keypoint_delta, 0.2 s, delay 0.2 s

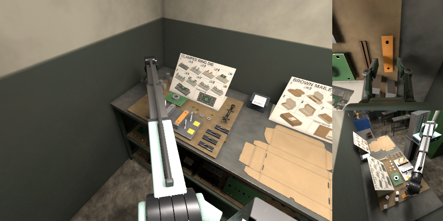R -110 726 996, 0 100 -1, -82 0 57, 48. Base. Camera 792, 0 70 72, 100 0 0

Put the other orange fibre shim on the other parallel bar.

R499505501500500500500500500
